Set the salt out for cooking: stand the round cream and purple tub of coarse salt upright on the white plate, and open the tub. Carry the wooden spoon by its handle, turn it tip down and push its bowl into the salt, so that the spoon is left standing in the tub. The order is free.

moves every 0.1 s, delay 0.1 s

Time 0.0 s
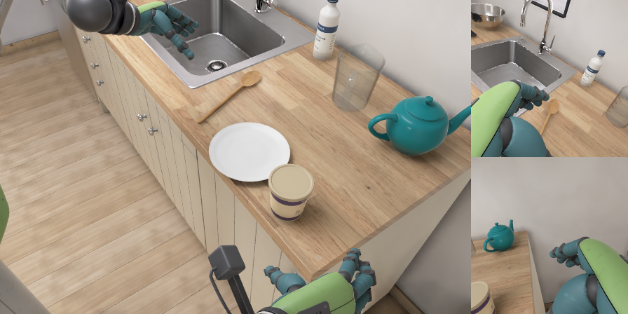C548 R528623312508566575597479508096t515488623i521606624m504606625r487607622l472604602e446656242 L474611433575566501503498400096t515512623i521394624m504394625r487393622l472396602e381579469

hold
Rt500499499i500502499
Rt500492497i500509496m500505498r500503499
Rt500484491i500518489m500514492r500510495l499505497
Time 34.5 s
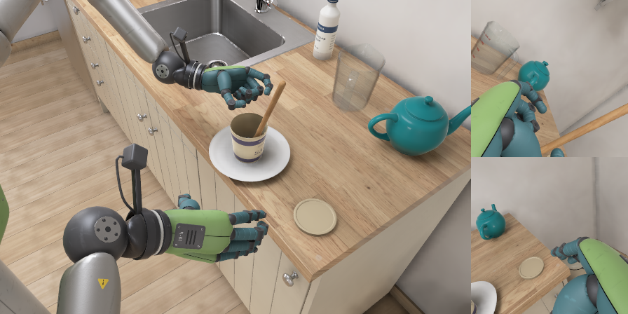C548 R496631341522564573596500471096t515482620i521608623m504612622r487613618l472610598e460622229 L508632413558513419419500442038t514490614i515417615m506457573r490459563l478460556e395583468

L486491520m500500501e465512506
R500500500 L489491517t501500500r500500502l501500501e483488500
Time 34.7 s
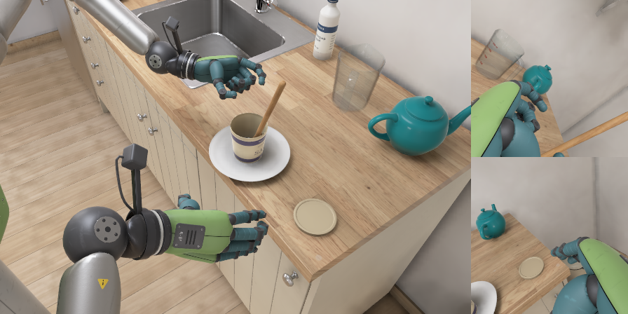C548 R496631341522564573596500471096t515482620i521608623m504612622r487613618l472610598e461622229 L504629419558513419419500442039t514491615i515416616m506457574r490459564l478460558e387586470

L489490517l501500501
L485489521r500501501
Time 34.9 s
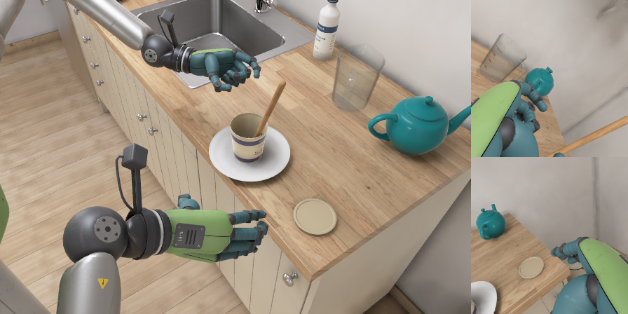C548 R496631341522564573596500471096t515482620i521608623m504612622r487613618l472610598e461622229 L502627423557513419419500442039t515491615i515416616m506457574r490459565l478460558e385580469

L482487525
L483487524l500501501
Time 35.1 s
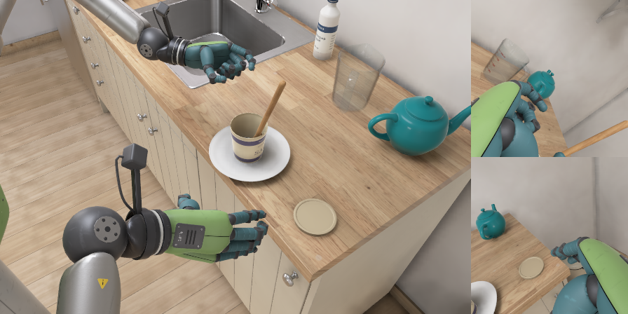C548 R496631341522564573596500471096t515482620i521608623m504612622r487613618l472610598e461622229 L499625426558513419419500442039t515491615i515416616m506457574r490459566l479460559e384571467

L487490518
L493495510
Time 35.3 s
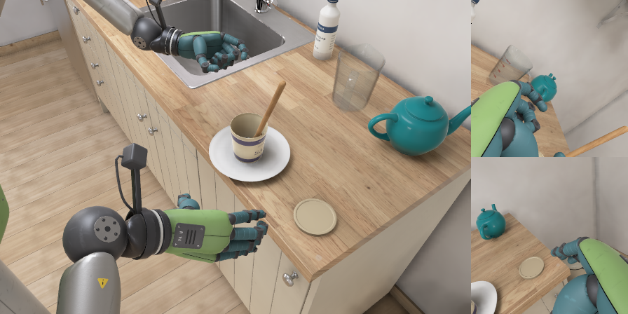C548 R496631341522564573596500471096t515482620i521608623m504612622r487613618l472610598e461622229 L495623431558513419419500442039t515491615i515416616m506457574r490460566l478461559e383566464

hold
L500500501
